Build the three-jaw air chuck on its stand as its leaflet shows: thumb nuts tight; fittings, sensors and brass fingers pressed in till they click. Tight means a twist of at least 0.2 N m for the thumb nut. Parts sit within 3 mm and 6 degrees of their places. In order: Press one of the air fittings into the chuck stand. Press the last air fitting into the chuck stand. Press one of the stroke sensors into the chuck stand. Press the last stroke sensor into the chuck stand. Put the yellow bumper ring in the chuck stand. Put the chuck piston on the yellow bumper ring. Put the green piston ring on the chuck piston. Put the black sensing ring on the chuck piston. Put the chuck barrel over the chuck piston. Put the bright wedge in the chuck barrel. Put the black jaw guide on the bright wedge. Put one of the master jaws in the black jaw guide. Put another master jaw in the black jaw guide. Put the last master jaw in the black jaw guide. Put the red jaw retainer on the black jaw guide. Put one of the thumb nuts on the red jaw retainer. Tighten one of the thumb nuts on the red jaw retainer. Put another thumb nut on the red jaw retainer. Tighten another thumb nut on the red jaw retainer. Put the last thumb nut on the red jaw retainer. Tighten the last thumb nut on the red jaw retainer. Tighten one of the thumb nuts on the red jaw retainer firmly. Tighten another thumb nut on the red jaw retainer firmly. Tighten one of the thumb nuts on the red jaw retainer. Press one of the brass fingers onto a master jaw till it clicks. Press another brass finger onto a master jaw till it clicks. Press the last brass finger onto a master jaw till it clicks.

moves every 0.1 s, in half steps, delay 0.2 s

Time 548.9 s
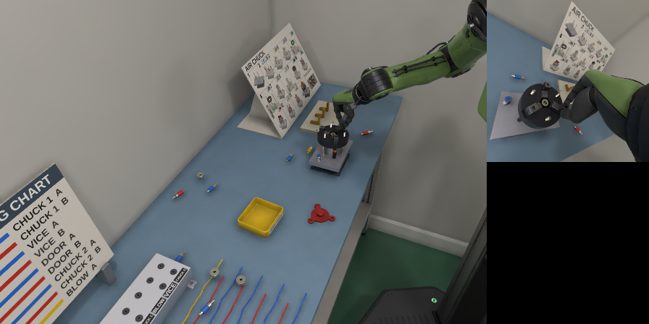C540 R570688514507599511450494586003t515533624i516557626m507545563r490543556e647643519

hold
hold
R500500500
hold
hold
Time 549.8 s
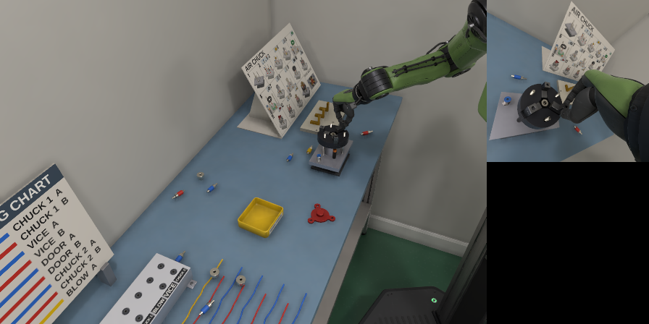C540 R570688514507599511450494586003t515533624i516557626m507545563r490543556e647642519

R501504498
R501506498e500508500
R501508498e500512500
R498508499e498512499
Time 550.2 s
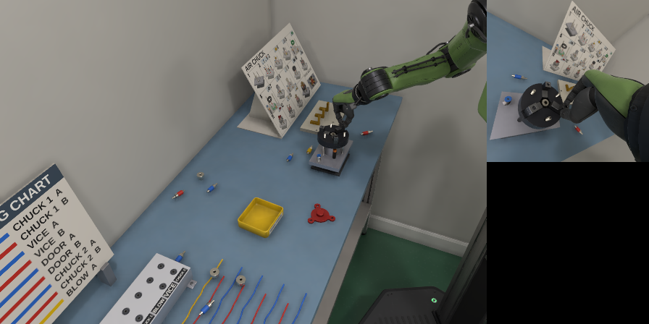C540 R570689514507599511449494586003t516533624i516557626m507545563r490543556e647643519

R498506499e498508499
R500508500e500508500
R500508500e500508500
R500508500e500508500
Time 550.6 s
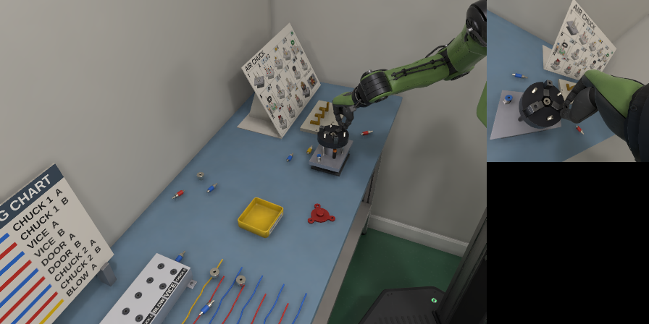C540 R570691514507599511450494586004t516533624i516557626m507545563r490543556e647645519

R500506500e500508500
R501504498
R501502498
R500502500
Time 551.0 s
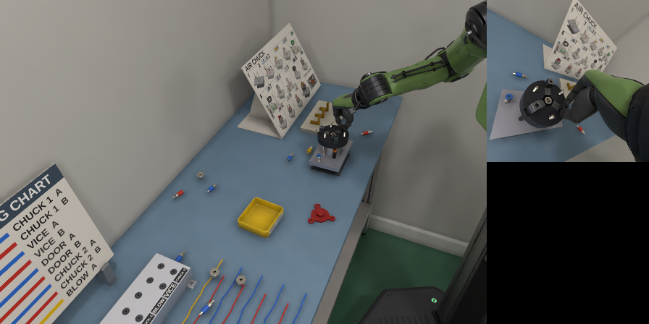C540 R570692514507599511449494586003t516533624i516557626m507545563r490543556e647647519

hold
hold
Rt501507498i501493497
Rt500502499i500498499
